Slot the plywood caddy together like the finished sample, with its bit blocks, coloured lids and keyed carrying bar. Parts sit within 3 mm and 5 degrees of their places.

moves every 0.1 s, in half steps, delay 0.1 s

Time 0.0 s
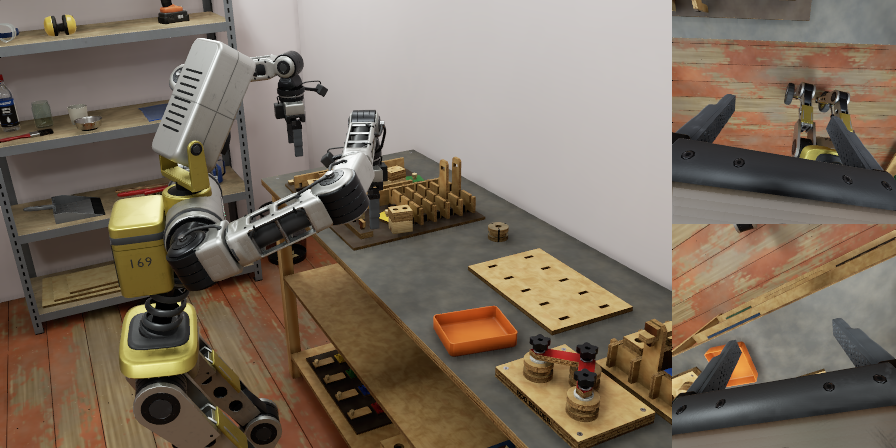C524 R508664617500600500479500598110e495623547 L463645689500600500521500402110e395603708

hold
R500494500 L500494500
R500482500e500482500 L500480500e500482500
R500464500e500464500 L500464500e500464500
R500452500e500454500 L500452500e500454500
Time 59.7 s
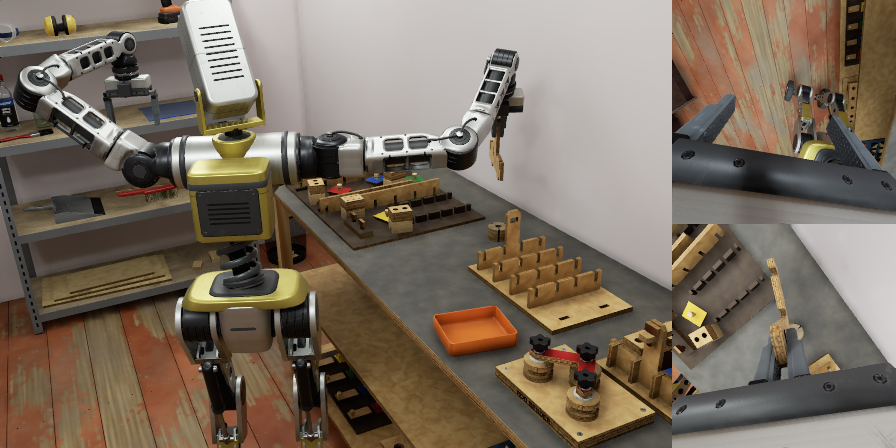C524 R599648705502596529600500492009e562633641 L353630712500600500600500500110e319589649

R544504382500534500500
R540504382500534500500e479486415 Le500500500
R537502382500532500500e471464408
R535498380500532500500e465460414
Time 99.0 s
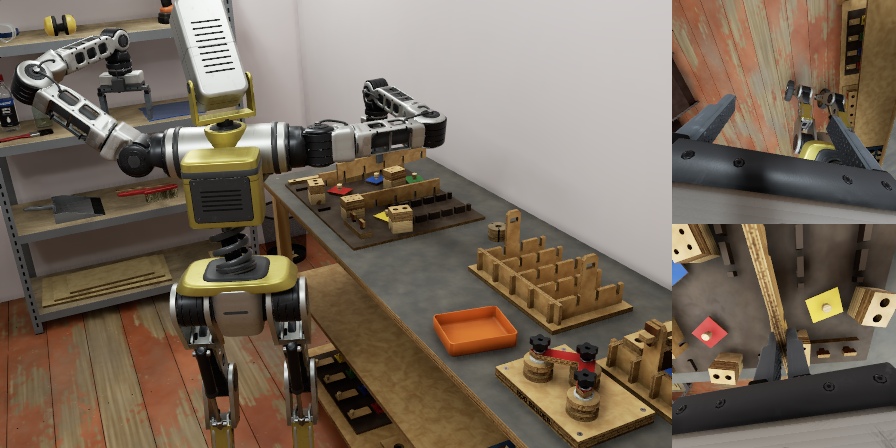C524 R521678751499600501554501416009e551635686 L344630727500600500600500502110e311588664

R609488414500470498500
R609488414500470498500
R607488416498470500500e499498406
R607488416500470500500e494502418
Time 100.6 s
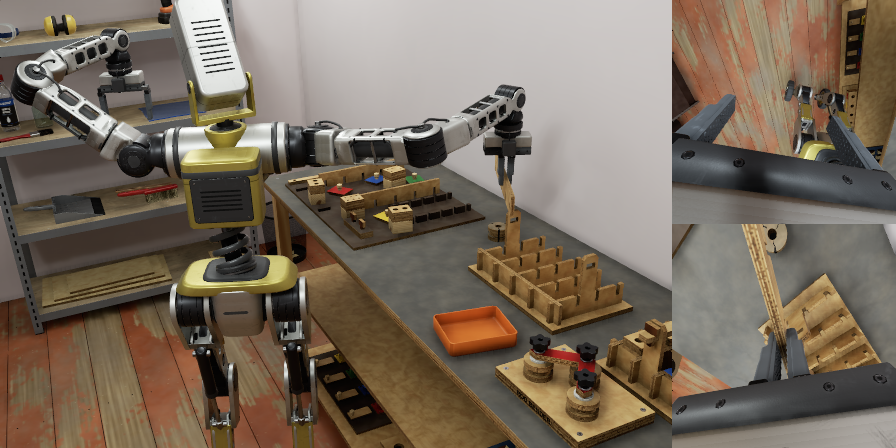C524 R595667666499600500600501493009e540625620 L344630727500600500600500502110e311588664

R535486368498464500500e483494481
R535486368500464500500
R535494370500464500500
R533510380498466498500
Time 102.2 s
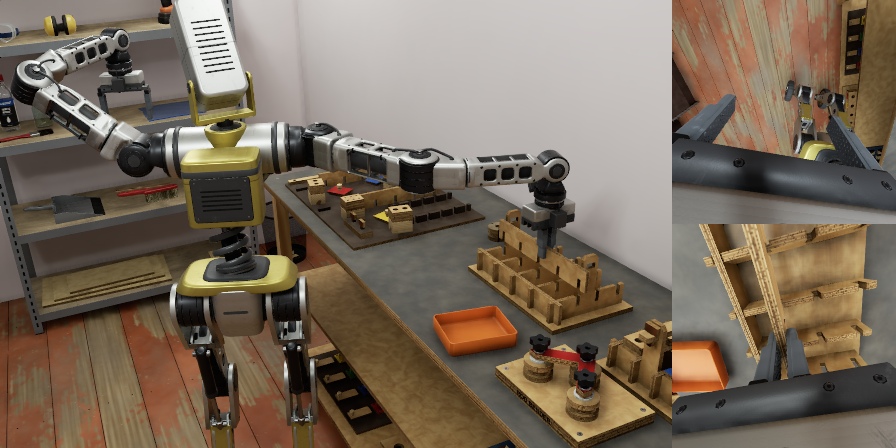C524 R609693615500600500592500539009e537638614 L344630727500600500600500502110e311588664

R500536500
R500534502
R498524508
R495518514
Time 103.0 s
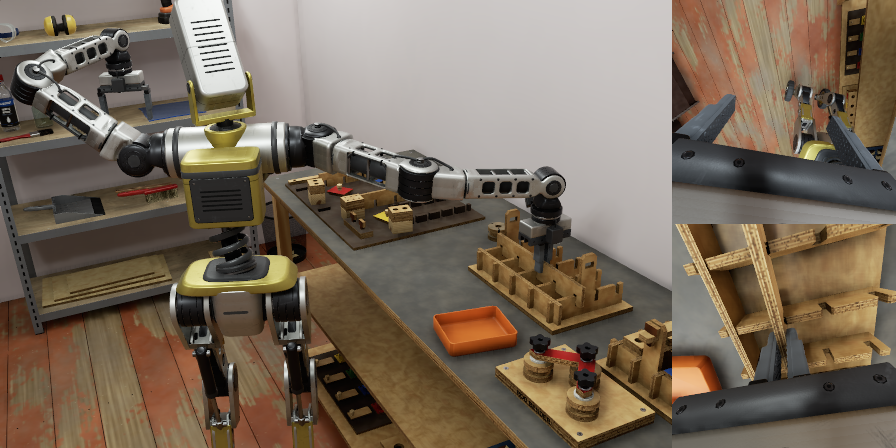C524 R608704617500600500592500539009e537642614 L344630727500600500600500502110e311588664

R500532498
R500532500
R500532500
R500528500
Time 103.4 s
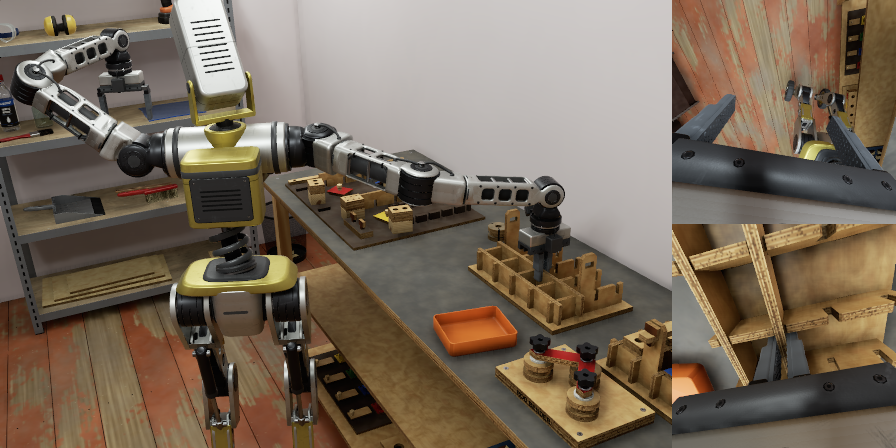C524 R608709617500600500592500539009e537645615 L344630727500600500600500502110e311588664

R500518500
hold
hold
R500510500
R500502500500500500510
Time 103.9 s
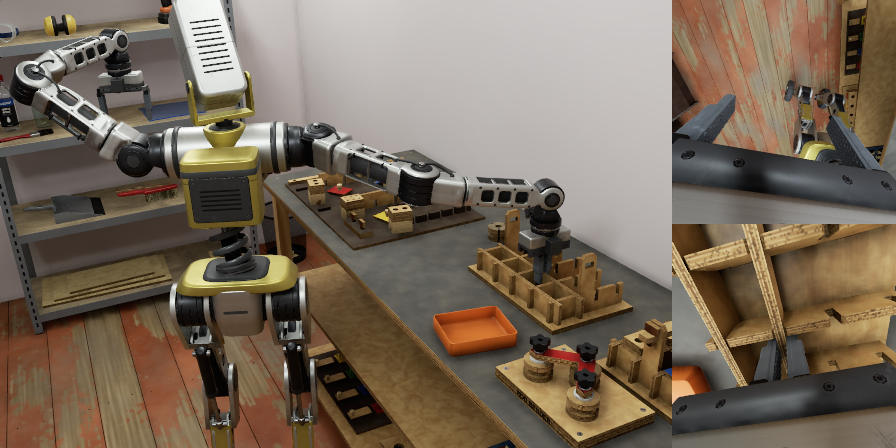C524 R608710617500600500592500539009e537646616 L344630727500600500600500502110e311588664

R500500500
hold
hold
R500496498
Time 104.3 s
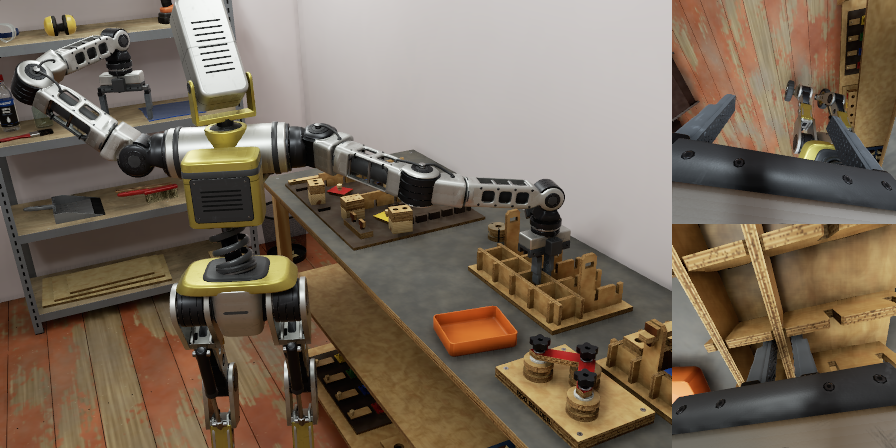C524 R608710617500600500592500539019e537646615 L344630727500600500600500502110e311588664

R500484498
R500468500
R500456500
R498456504500500500482e498486494
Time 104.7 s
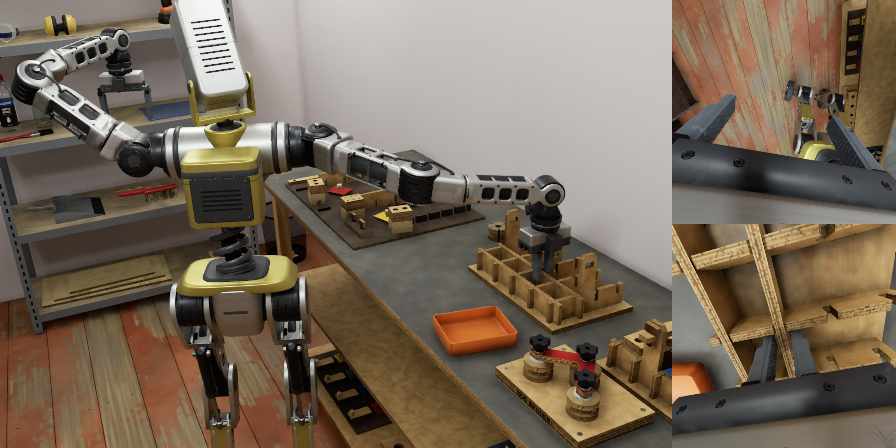C524 R608707616500600500592500539019e537644615 L344630727500600500600500502110e311588664

R493472516
R488490527
R491500522
R497502510
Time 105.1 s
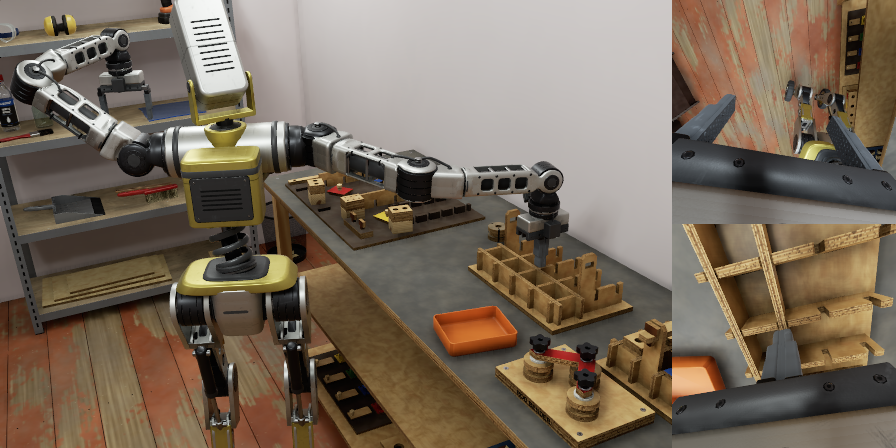C524 R607701619500600500592500539000e535642613 L344630727500600500600500502110e311588664

R500510502
R500516500
R500518500
R500516500
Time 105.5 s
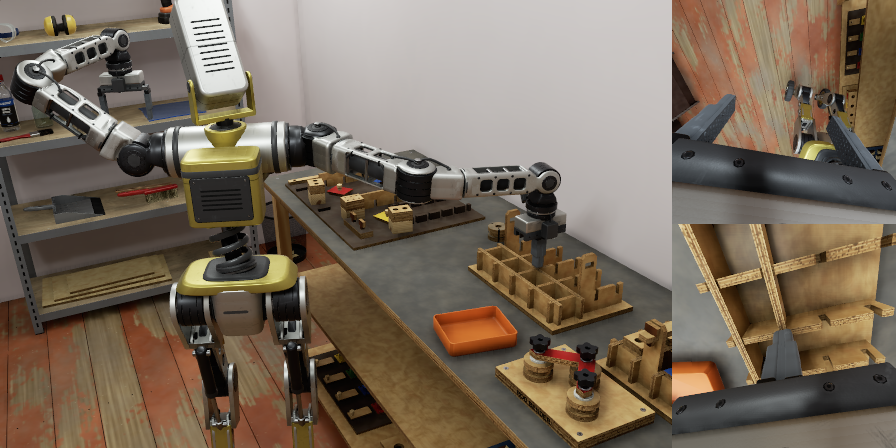C524 R607702621500600500592500539000e535642613 L344630727500600500600500502110e311588664

R500510500
R500506500
hold
hold
R500494500
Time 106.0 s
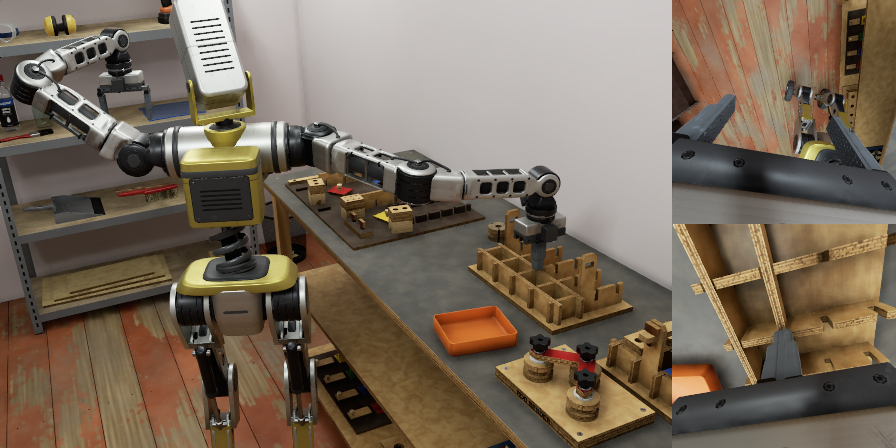C524 R607704621500600500592500539000e535643613 L344630727500600500600500502110e311588664

R500486500
R500486500
hold
R500498500
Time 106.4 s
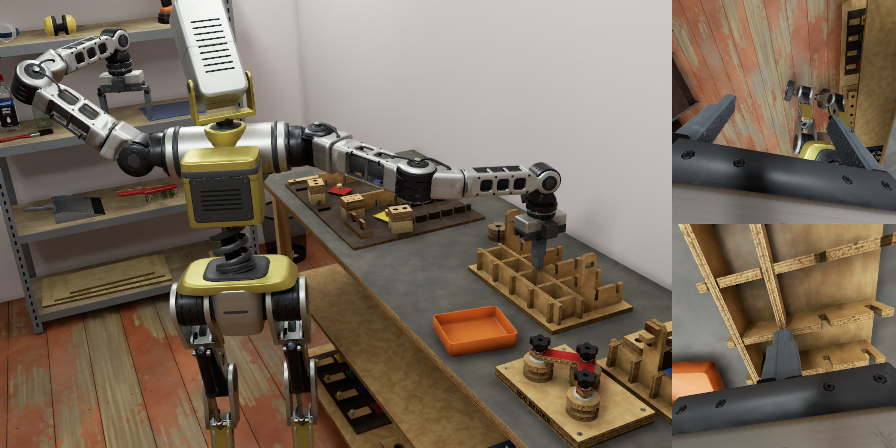C524 R607702621500600500592500539000e535642613 L344630727500600500600500502110e311588664

hold
R500496500500500500525
R500482500
R500460502
R498432506500502500500
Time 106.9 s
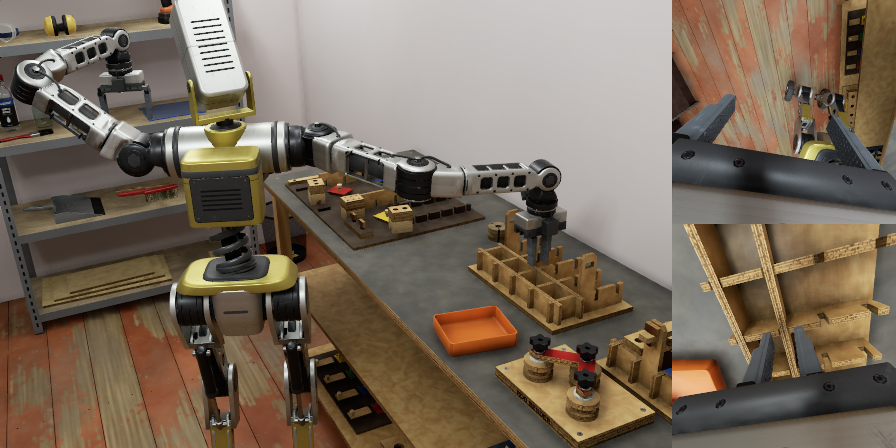C524 R607699621500600500592500539025e535641613 L344630727500600500600500502110e311588664

R495410516500506500500e500462496
R492404536500512500500
R487410557500518500500
R479432583500524502500
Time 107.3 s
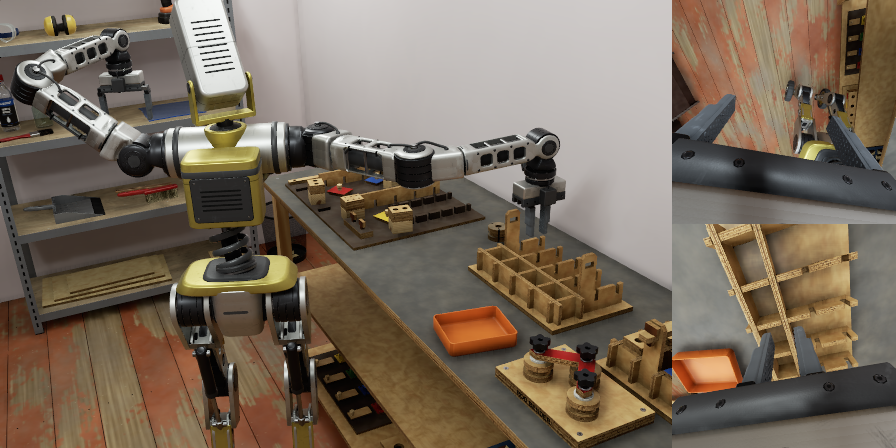C524 R605680626500600500594500533025e535633612 L344630727500600500600500502110e311588664

R475458599500530502500
R474484609502532500500e513498515
R472500613502534500500e517508519
R472506613500536500500e521506525
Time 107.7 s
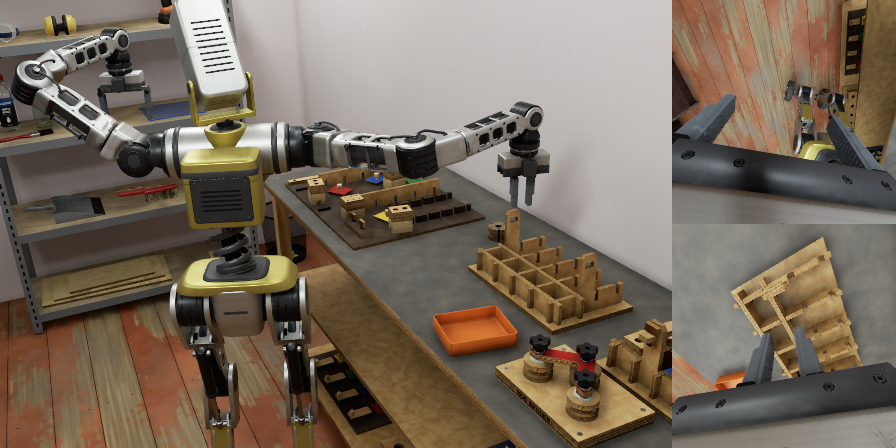C524 R600673647500600500599500512025e536628614 L344630727500600500600500502110e311588664

R472508613500536500500e524502531
R468510610502534500500e526508533
R464510608502534500500e528504540
R460508606500536500500e528502544
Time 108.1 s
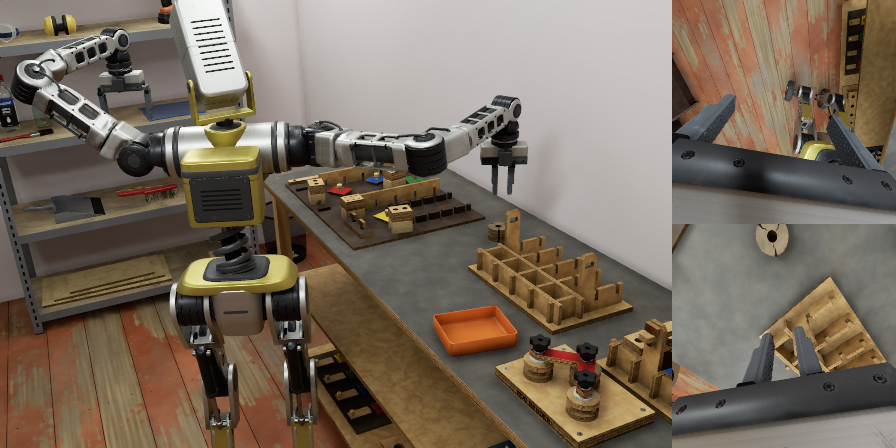C524 R593674671500600500599500487025e541630620 L344630727500600500600500502110e311588664

R454508606500536500500e529504550
R450508603502534500500e525502547
R444510601502534500500e523502549
R439508597500534500500e523504553
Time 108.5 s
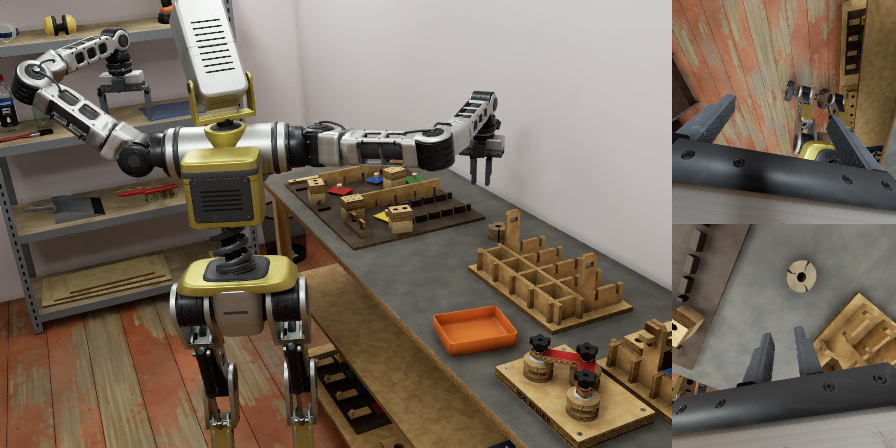C524 R583676694500600500593500462025e547630630 L344630727500600500600500502110e311588664

R435508595500534500500
R433508592500534500500
R429508590500532502500
R425508588502532502500
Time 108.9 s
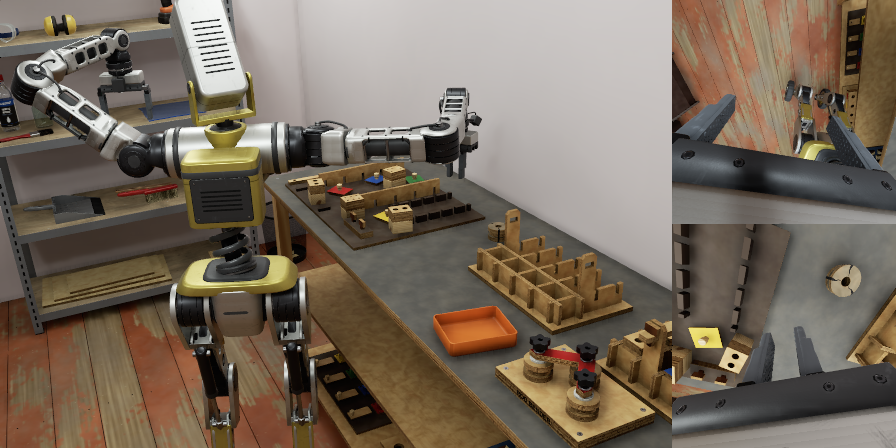C524 R569678714500600499581499441025e552631643 L344630727500600500600500502110e311588664

R423508584502532500500
R421508584500532500500
R421508584500530500500
R423512584500530500500
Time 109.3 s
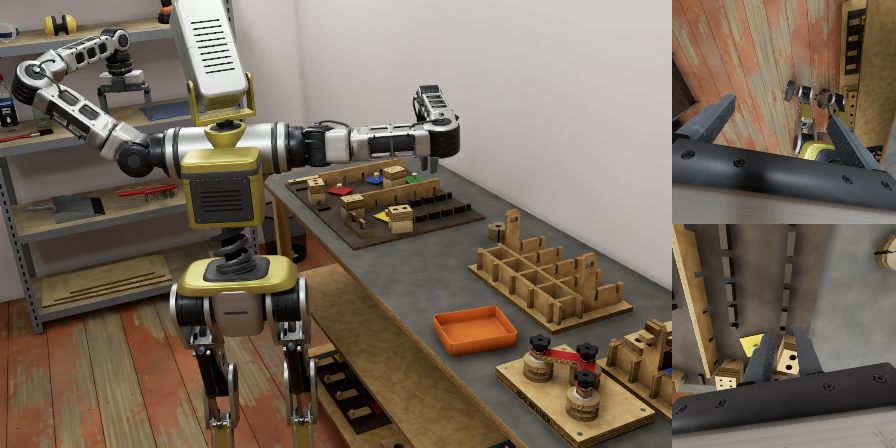C524 R554680730500600500567500426025e554632658 L344630727500600500600500502110e311588664

R428520580500530500500
R432534572500528500500
R440546565502524500500
R455562550502518500500e489510551
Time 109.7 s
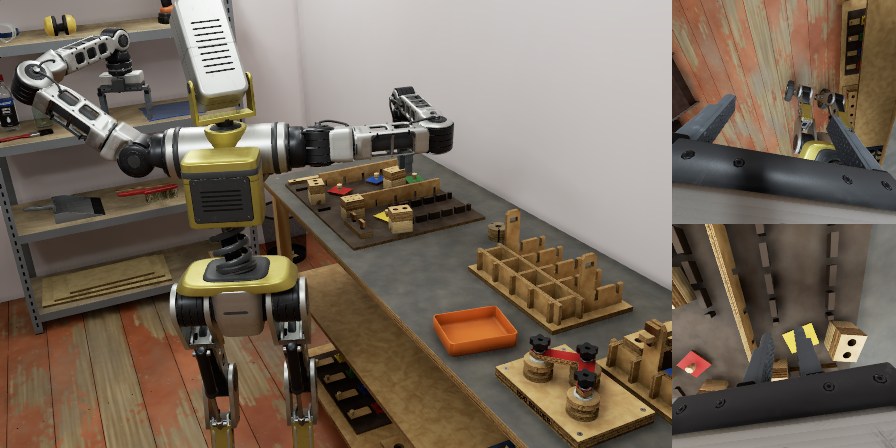C524 R537685749500600499548499412025e553636677 L344630727500600500600500502110e311588664

R470572534500512500500
R485562517502506500500
R494546504
R500522500
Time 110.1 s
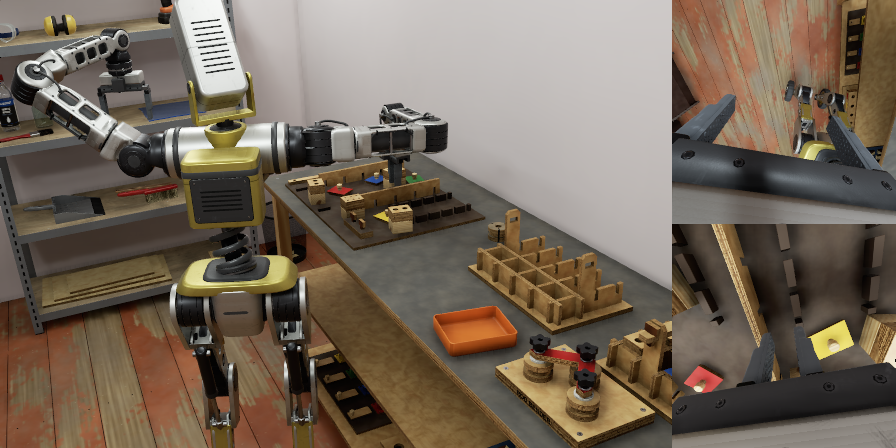C524 R531699755500600500541500409025e551639686 L344630727500600500600500502110e311588664

R500506500500500500500
hold
hold
R489502523
R479504547
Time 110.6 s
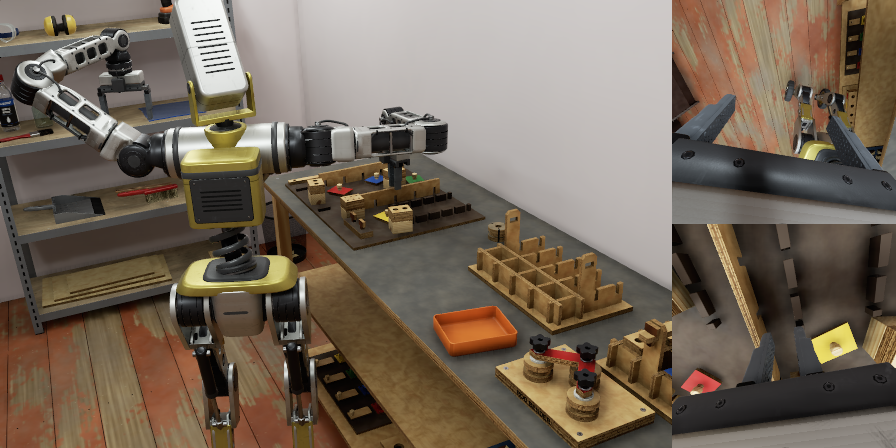C524 R531701755500600500541500409025e551639686 L344630727500600500600500502110e311588664

R479512547500502500500
R486520531
R495532514500500500500
R498540504
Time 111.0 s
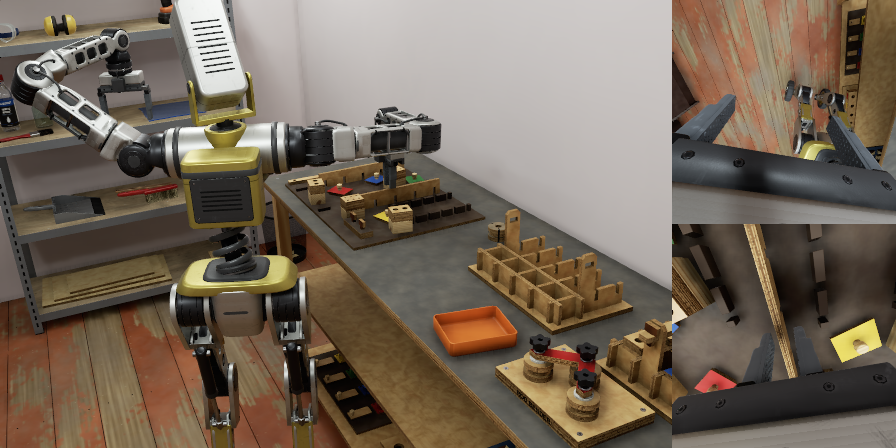C524 R527703763500600500540500408025e547642694 L344630727500600500600500502110e311588664

R500536500
R500526500
R500514500
R500506500500500500475
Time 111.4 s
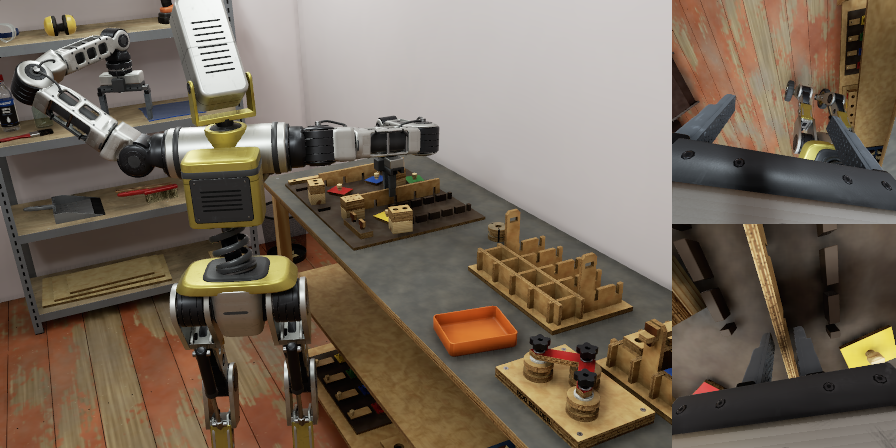C524 R527710764500600500540500409025e546644695 L344630727500600500600500502110e311588664

R500502500
hold
hold
R500498500
R500480500
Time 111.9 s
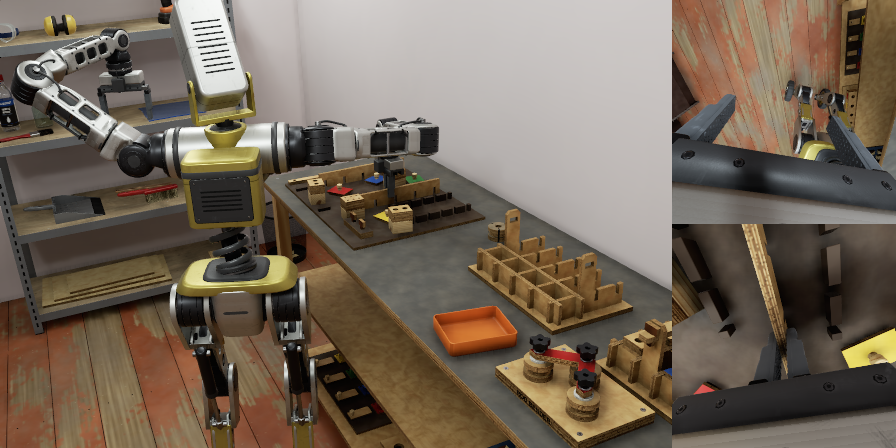C524 R527711764500600500540500409008e546644696 L344630727500600500600500502110e311588664

R500454500
R500420500
R502396498
R509386488500504500500
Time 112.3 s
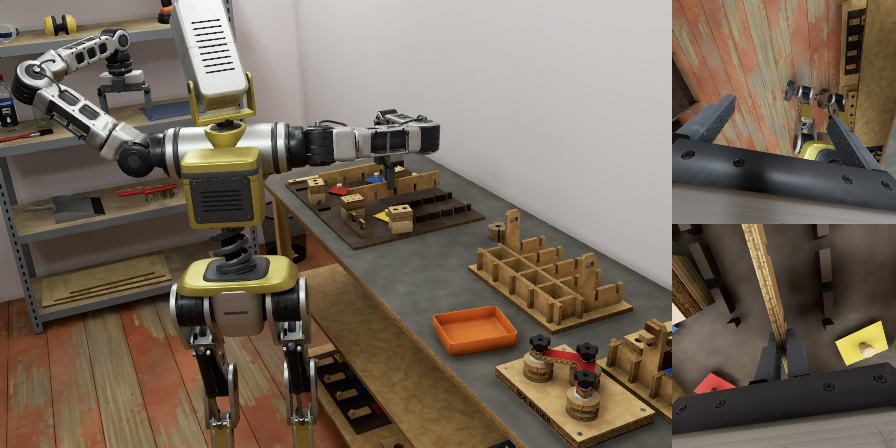C524 R527702764500600500540500409008e547642695 L344630727500600500600500502110e311588664

R520392471500510500500
R539422442500520500500
R557454415500530500500
R566476399498534502500
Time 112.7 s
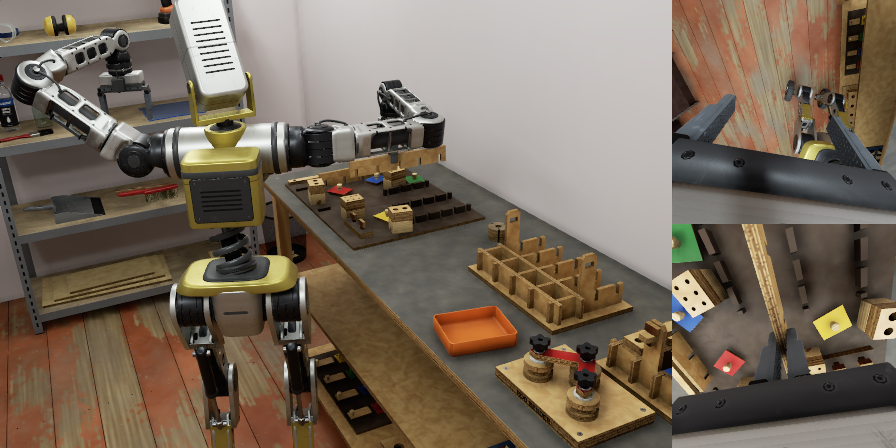C524 R531680758500600500533500406008e550636688 L344630727500600500600500502110e311588664

R568484398498534502500
R568486400498534500500
R568486398500536500500
R570486398500536500500e496492396
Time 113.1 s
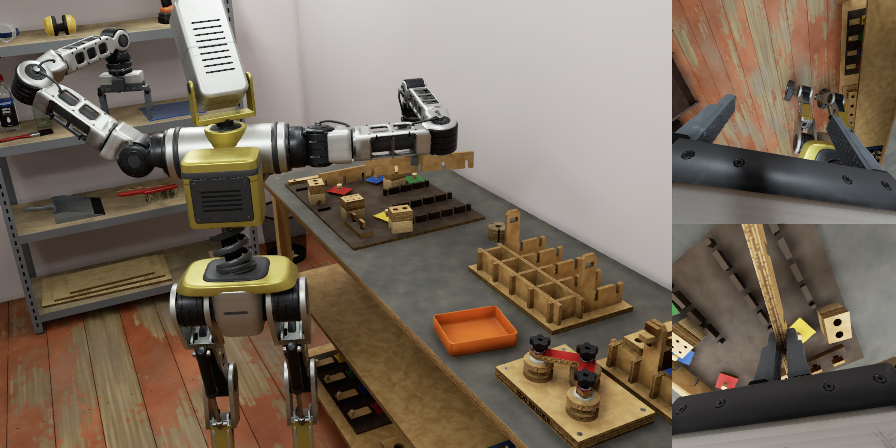C524 R544676739499600500511500401008e555633665 L344630727500600500600500502110e311588664

R568486398500534500500e487498403
R568486400498534500500
R568486398498534498500
R570486398498534500500
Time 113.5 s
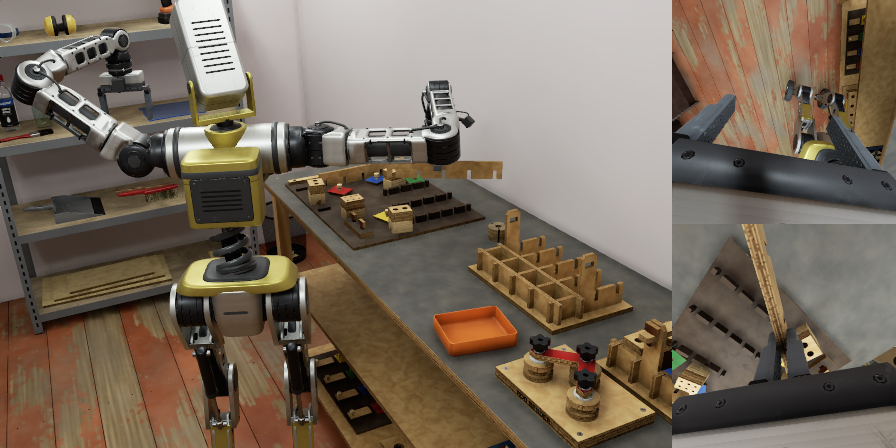C524 R561673714499600500482500402008e552632644 L344630727500600500600500502110e311588664

R570486398500536500500e468478426
R568486398500536500500e466464434
R568484398498534498500e467462446
R570484400498534498500e470476456
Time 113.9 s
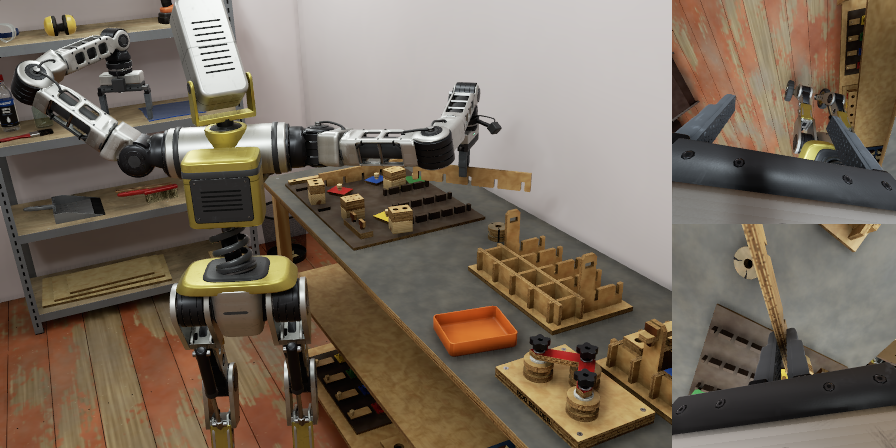C524 R575670692499600500457500410008e545628627 L344630727500600500600500502110e311588664

R570484400500536498500e476494465
R568486398500536500500
R568486398500534500500
R568486398498534500500
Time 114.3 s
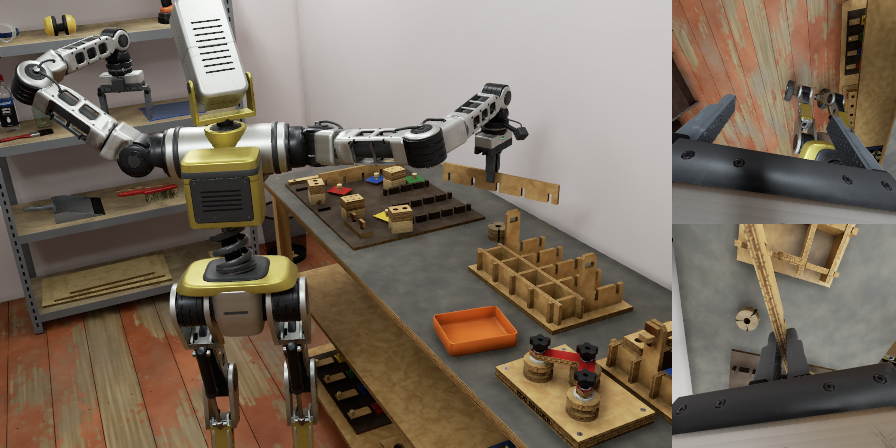C524 R590667670499600501435500424008e540625620 L344630727500600500600500502110e311588664

R570486398498534498500
R570486398498536498500
R568490400498534500500e517496527
R561510411498530500500e526508535
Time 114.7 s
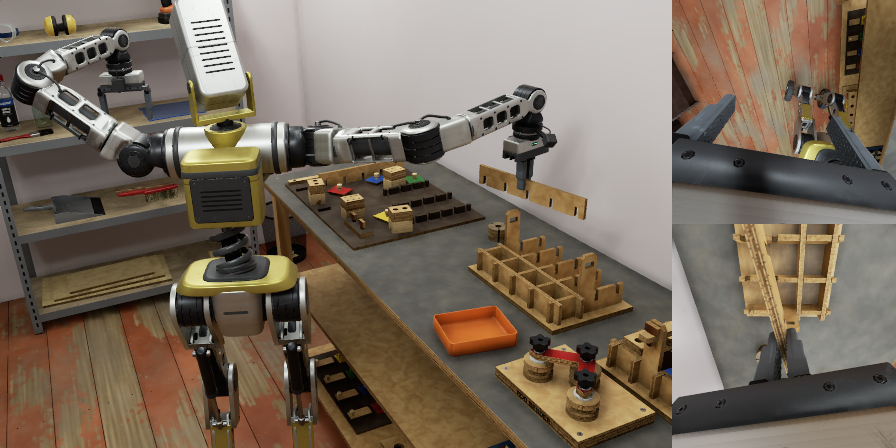C524 R605664648500600500417500444008e540622620 L344630727500600500600500502110e311588664

R552538425498526498500
R535566454498516498500
R515586483
R504594498500502500500
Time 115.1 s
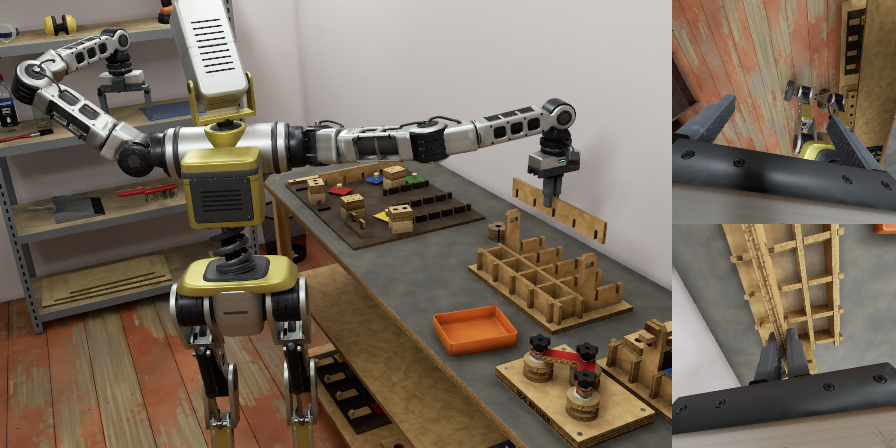C524 R616671632500600500408500460008e544625626 L344630727500600500600500502110e311588664

R502590502
R500572502
R500550502
R500524500
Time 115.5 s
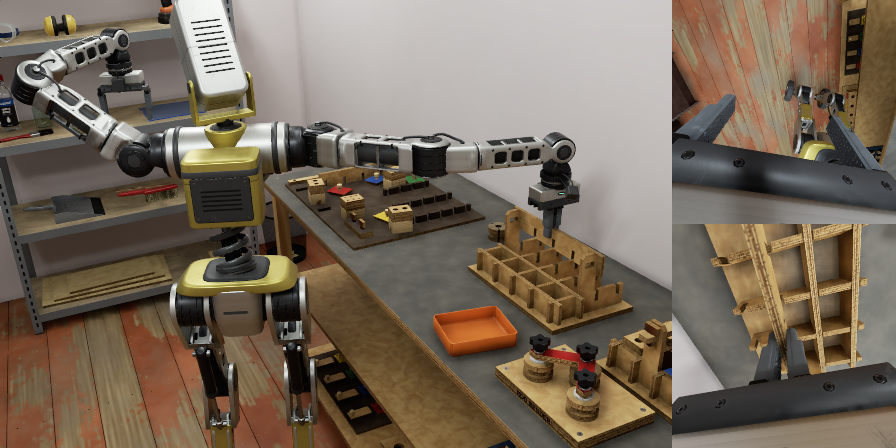C524 R616690632499600500408500461008e544634625 L344630727500600500600500502110e311588664

R500508502
hold
hold
R500514498
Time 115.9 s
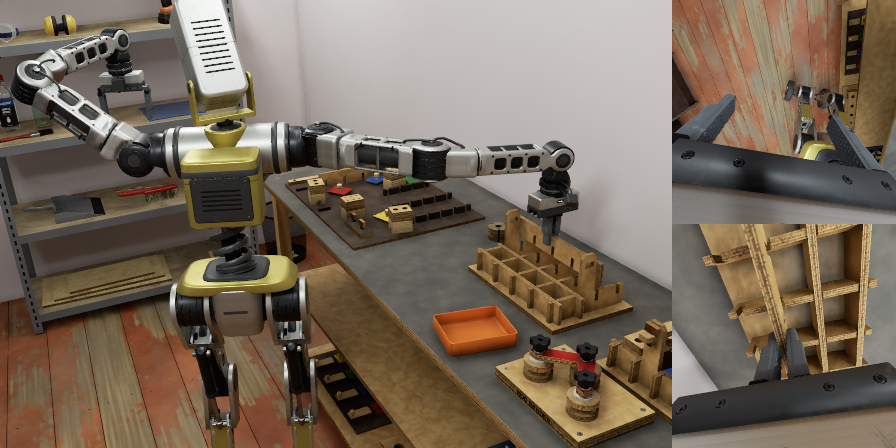C524 R616693632500600500408500461008e544635625 L344630727500600500600500502110e311588664

R500528496498500498500
R500534496
R500532496
R504524492
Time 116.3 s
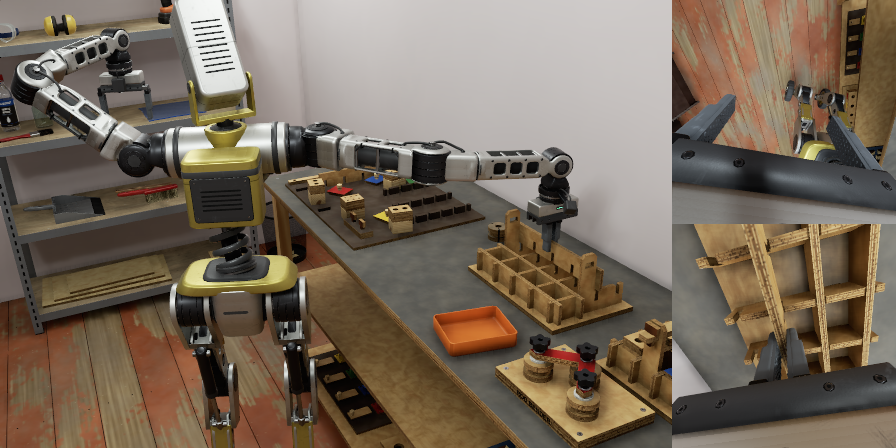C524 R616698631500600499408500461009e544637625 L344630727500600500600500502110e311588664

R505518486
R505518488
R502520494
R500524498
